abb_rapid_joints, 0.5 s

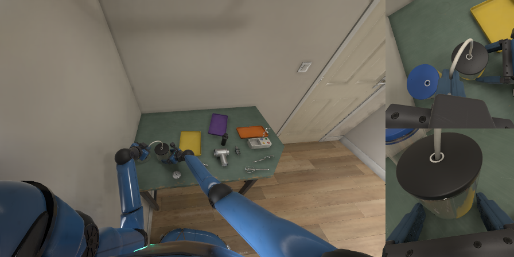R joints -35 34 39 46 -36 118, 580 244 33, 29 72 -63, 92 -38 -1, 89. L joints 23 -2 122 18 -79 -50, 530 334 189, 71 -3 -71, -37 -87 -33, 4. Torso joints 717. Base. Camera 110 9 843, 68 8 -73, 11 -99 0
T_ROB_R: MoveAbsJ [-34.5,34.0,39.2,46.0,-36.5,118.3], vmax, fine, tool0;
T_ROB_R: g_MoveTo 89.0;
T_ROB_L: MoveAbsJ [23.1,-1.8,122.4,18.1,-78.9,-50.3], vmax, fine, tool0;
T_ROB_L: g_MoveTo 4.4;
Set_torso [716.7];
Set_base [0.0,0.0,0.0];

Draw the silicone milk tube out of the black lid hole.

T_ROB_R: MoveAbsJ [-34.6,34.0,39.3,46.0,-36.5,118.3], vmax, fine, tool0;
T_ROB_R: g_MoveTo 87.5;
T_ROB_L: MoveAbsJ [18.8,9.7,129.8,11.4,-100.0,-44.9], vmax, fine, tool0;
T_ROB_L: g_MoveTo 0.4;
